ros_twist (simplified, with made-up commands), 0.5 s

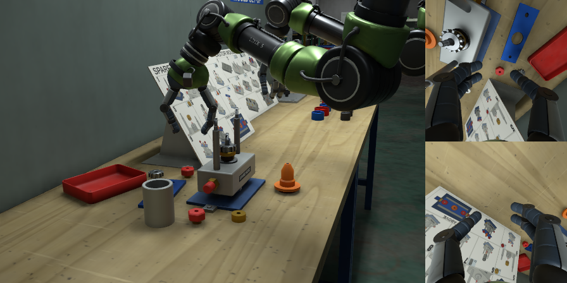R 601 -168 174, -1 1 -100, -87 49 1, 51, tips 0 -35 145, 12 33 147, -12 33 147. L 573 193 145, 0 0 -100, 79 62 0, 49, tips 0 34 145, 12 -32 147, -12 -32 147. Base. Camera -89 862 365, 64 -72 -26, -75 -66 -3

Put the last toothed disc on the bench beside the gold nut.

right_twist: {linear: {x: 0.000, y: 0.000, z: 0.000}, angular: {x: 0.00, y: 0.00, z: 0.00}}
right_gripper: {position: 0.051}
right_thumb: {thumb_x: 0.000, thumb_y: 0.000, thumb_z: 0.000}
right_index: {index_x: 0.000, index_y: 0.000, index_z: 0.000}
right_middle: {middle_x: 0.000, middle_y: 0.000, middle_z: 0.000}
left_twist: {linear: {x: -0.143, y: -0.035, z: -0.022}, angular: {x: 0.01, y: 0.00, z: 0.14}}
left_gripper: {position: 0.049}
left_thumb: {thumb_x: 0.000, thumb_y: 0.000, thumb_z: 0.000}
left_index: {index_x: 0.000, index_y: 0.000, index_z: 0.000}
left_middle: {middle_x: 0.000, middle_y: 0.000, middle_z: 0.000}
cmd_vel: {linear: {x: 0.000, y: 0.000}, angular: {z: 0.000}}
